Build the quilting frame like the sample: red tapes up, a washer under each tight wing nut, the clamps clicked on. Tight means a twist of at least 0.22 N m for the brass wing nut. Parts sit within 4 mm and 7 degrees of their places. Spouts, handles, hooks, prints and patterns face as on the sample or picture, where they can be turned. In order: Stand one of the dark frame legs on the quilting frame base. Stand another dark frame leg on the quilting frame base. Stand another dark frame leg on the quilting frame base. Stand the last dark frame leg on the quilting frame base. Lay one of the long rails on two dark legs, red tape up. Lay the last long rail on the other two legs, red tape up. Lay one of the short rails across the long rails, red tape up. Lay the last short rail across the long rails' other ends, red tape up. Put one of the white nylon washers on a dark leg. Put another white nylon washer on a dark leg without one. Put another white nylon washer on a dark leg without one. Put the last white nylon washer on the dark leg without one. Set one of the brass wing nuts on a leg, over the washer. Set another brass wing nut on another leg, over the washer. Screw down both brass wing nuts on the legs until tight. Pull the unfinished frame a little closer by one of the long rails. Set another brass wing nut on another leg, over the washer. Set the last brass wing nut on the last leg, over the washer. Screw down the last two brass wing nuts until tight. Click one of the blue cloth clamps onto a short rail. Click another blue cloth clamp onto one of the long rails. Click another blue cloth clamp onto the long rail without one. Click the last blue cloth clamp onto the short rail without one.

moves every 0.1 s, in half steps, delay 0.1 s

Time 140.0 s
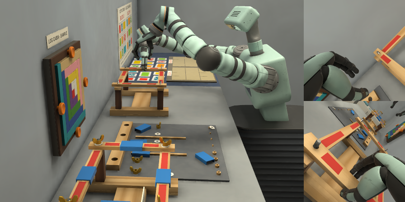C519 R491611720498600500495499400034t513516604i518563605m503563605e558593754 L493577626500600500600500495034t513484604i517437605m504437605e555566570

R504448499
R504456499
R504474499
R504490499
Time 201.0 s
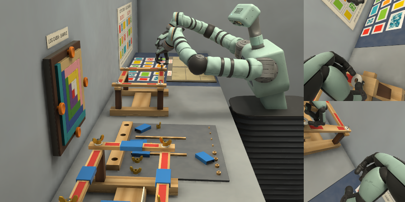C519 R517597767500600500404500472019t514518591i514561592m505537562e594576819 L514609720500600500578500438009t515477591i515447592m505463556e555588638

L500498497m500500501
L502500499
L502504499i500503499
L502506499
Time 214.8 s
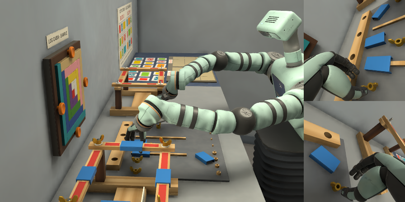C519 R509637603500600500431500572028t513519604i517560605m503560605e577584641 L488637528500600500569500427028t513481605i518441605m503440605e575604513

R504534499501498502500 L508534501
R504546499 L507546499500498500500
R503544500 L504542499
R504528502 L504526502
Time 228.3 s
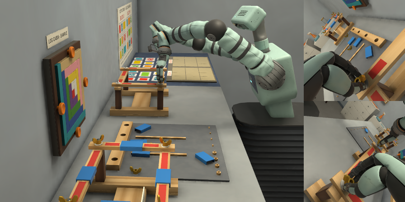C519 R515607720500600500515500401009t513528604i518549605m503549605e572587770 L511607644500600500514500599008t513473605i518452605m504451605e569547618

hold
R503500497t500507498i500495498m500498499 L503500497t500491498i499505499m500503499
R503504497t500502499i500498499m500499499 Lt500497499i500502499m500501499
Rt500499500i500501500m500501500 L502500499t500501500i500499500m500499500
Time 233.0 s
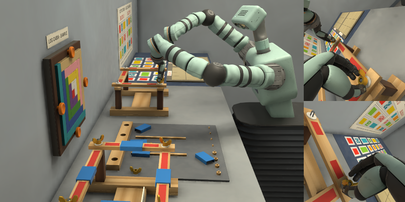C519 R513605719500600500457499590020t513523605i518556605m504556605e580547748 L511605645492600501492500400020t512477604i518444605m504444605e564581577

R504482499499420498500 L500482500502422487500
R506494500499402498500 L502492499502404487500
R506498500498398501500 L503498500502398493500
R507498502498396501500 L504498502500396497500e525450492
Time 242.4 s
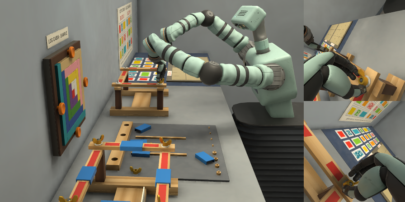C519 R513607719498600500468499595020t513524604i518556605m503556605e578548745 L511607645491600501480499402020t512477605i517445605m504444605e562583580

R504462502500448497500m500501501 L503464500503446495500t501500500
R504474502499440498500t500499500 L500472500502432490500t501501500
R504492499499420498500t500499500m500501500 L500490500502410487500
R504498499500410500500 L503498500502400490500
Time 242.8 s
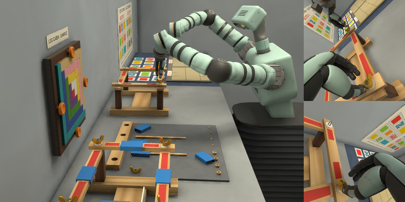C519 R514603719500600500426500567021t513523604i518556605m503556606e581550759 L511602644498600500535500406021t512477605i518444605m504444605e568577573

R506496500500410500500 L504496499502400496500
R507496502499410498500 L504496499502400499500
R506498500497408500500 L504496502500398500500
R504500502497408500500 L504496502500396500500
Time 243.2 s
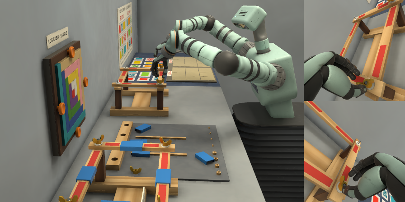C519 R514602718500600501400500503021t513523605i518556605m503556605e585561776 L511602644500600500590500457021t513477605i518444605m504444605e572568572

R504500502499408498500 L504496502500396500500
R504498502499410498500 L503496500500398500500e488440571
R504498502497410500500 L503498500499396498500
R505498503498410501500 L506496500499396498500
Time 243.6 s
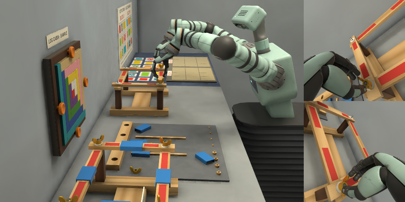C519 R515602719500600500422500438021t513523605i518556605m503556605e586571783 L511602644500600501594499535021t513477605i518444605m504444605e571555586

R504500502501408504500 L504496502497398500500
R504498502502408509500 L504496502500398503500
R504498502504408510500 L506498500501402507500
R506498500506408510500e461514455 L506504500500432506500
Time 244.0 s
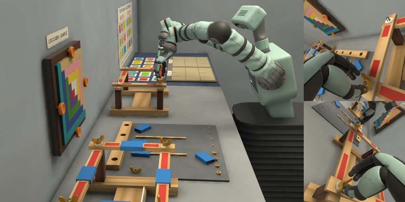C519 R515603720494600500481499402021t513523605i518556605m503556605e579579779 L512602645497600501543500590021t513477605i518444605m504444605e571545608

R504498499508414509500 L506510500500466503500
R505504496508442506500 L504518499501488502500
R503512495504470502500 L503522497502504499500
R502518499503488500500e484524485 L502512499499542496500
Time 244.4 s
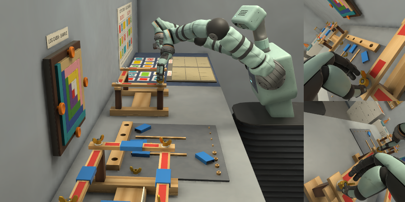C519 R515604720490599500527503404021t513523605i518556605m503556605e574580771 L512607645496600501530500595021t513477605i518444605m504444605e570546612

R503522500500504500500e492528499 L502502499498580491500
R503512497497542497500 L500498497498594494500
R503500495495580494500 L500496497500596500500
R502496496492596491500 L502496499503596500500
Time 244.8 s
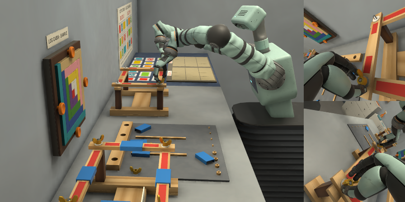C519 R515608720493600501497501400022t513522605i518556605m503557605e577584777 L512607645500600500583500556022t513478605i518443605m504444605e569552593

R500496497494598490500m500499500 L500496497500596500500i500501500
R497496497495598491500 L499498498500596500500
R497496497498598494500 L499498498500598500500
R500496497499598498500 L502498499501598502500t499499499
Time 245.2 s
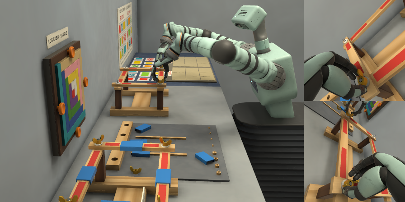C519 R515608719500600501429501429022t512522605i518556605m504557605e584578784 L511607644500600500599500485022t513478605i518443605m504444605e572565575

R500496497498598501500 L500498500503596500500
R499496498498598501500t501501500 L498498501502596499500i500502500
R498496501500600500500m500498500 L498498501500598500500
R498498501500600500500 L501496502501598504500t498498500
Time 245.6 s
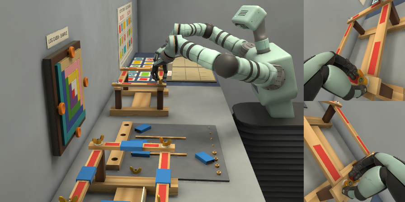C519 R514608719500600500400501497022t512522605i518556605m504557605e584568779 L511607644500600500562500422022t513478604i517444606m504444605e571575570

R498496501500600500500e474446430 L503496503501598507500
R500496500500598500500t501502499 L503498503496596511500
R500496500500598500500e476444402 L505498503496596514500i501501500
R500496503501600502500 L505498503494596511500
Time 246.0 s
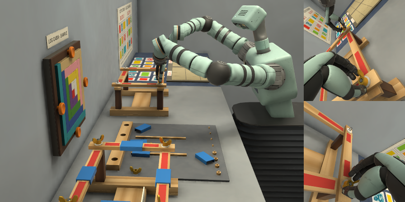C519 R513608719500600499425501566021t513522604i518556605m504556605e579555761 L511607645493600501493501400021t513478604i518444606m504444605e564582577

R501496504500600503500 L505498503491590508500
R503496503498598507500t501502500 L504496505494556505500t499498500i500501499
R505496503498592510500e491482402 L503496503497520503500
R506494500499556508500
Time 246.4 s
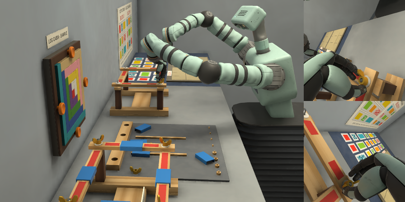C519 R513608720495600500490500600021t512522604i518556605m504556605e577548740 L511607645490599502451497413021t512478605i518444605m504444605e559583587

R504494499501518504500
Rt501502500
hold
hold
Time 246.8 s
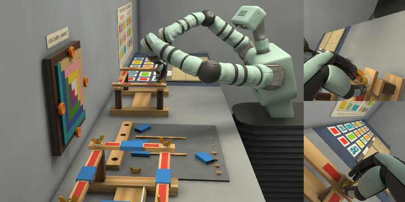C519 R513607720494600501498499600021t513523604i518556605m504556606e577547737 L511607645490599501451496413021t512477605i518444605m504444605e559583587

R503498500500480497500m499499499 L504498502502478499500
R502498499500458494500 L503498500503458497500e510516472
R502496499501450492500 L503496500505452496500t500499499
R503494500501452492500t500499500m500501500 L503494500506452498500t501500500i500499501
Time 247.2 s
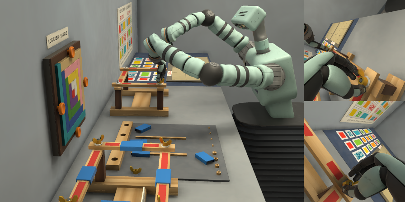C519 R513607719498600500473499596019t513524604i518556605m503555605e578548743 L511607645491600501475499403019t512476604i518445605m504444605e562585581

R503480500502456496500 L502478499503456497500t501501500
R503466500499458498500 L502464499503456495500
R504474499499440498500 L501472502502436490500
R506490500500420500500 L501488502502412487500t500501500
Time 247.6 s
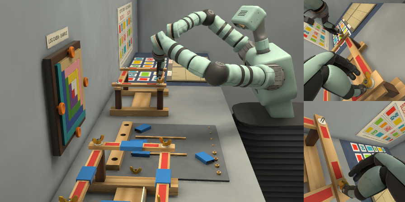C519 R513603719500600500438500578021t513523604i518556605m503556605e580549754 L511602644496600500516501401020t513477604i518444606m504444605e566581575

R506496500500412500500 L503496500502400490500
R506496500499410498500 L503498500502398496500
R506498500497408500500 L504496499502398499500
R504498502497408500500 L506496500502398499500
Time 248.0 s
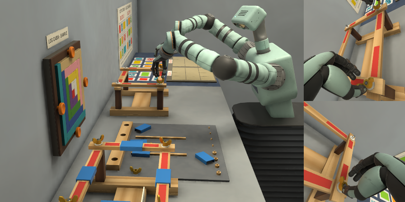C519 R514603718500600500402500520021t513523604i518556605m503556605e584559773 L511602644500600500581500441021t512478604i518444606m504444605e572572571

R505498503499410498500 L504496502499398498500
R504500502499408498500e510546539 L503496500499396498500
R504500502497408500500 L503498500500396500500e485442571
R504498502497410500500 L504498502500396500500
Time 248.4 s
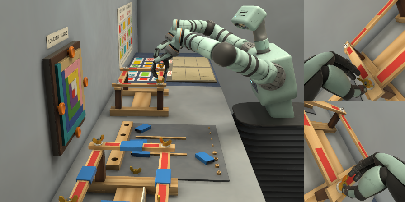C519 R515603719500600501412501452021t513523604i518556605m503556605e587569782 L511603644500600501599499516021t512478604i518444606m504444605e570560581

R504498502498410501500 L504496502497396500500e491434603
R506498500501408504500 L504496502497396500500
R506498500504408507500 L506494500500396503500
R504500502504408510500 L506498500501402504500
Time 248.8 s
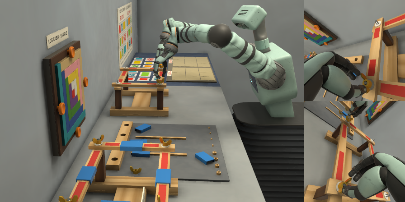C519 R515603719497600501464500407021t513523604i518556605m503556605e582577780 L512602644498600501557500582021t512478604i518444606m504444605e570547603

R504498502506408510500 L504504502501434504500
R504498499508414509500 L504510502501468504500
R505504496505440506500 L505518496500488503500
R503512497504470502500 L505520496500504500500
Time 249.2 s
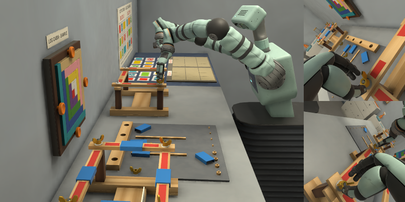C519 R515604720490599500524502403021t513523604i518556605m503556605e574581772 L512605645495600501528501596021t512478604i518444606m504444605e570545612

R503518497503488500500 L503512500498542494500
R503520497502504499500e497524500 L500502500498578491500
R503512497497542497500e512522526 L500498497499594493500
R502502496495580494500 L500498494500598497500i500501499
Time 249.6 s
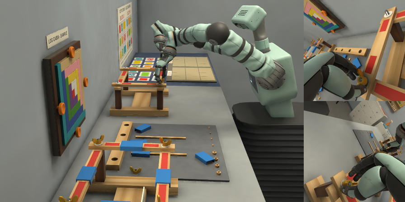C519 R515608720491600501515502401021t513523604i518556605m503556605e575584774 L512607645500600500571500571022t513478604i518443606m504444605e569551599

R502496496495596491500 L500496497501596502500e498562401
R500494497494600490500m501500500 L502496499501596502500
R497496497495600491500 L502496499501598502500
R499496496498598494500 L499496498503598500500t499499500
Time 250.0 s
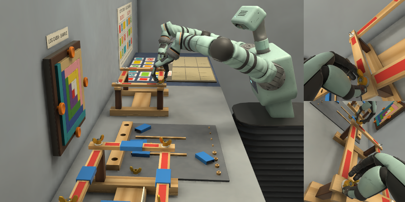C519 R515608719499600501444500417022t512522605i518556605m504557605e583580783 L511607644500600500600500504022t513478605i518443605m504444605e570563578

R500496497499598498500m500499500 L499498498502596499500
R499496498498598501500 L500498500500596500500i500502500
R499496498498598501500 L500498503503598500500t499498500
R499496498498600501500t501501500m499498500 L500498503503598500500
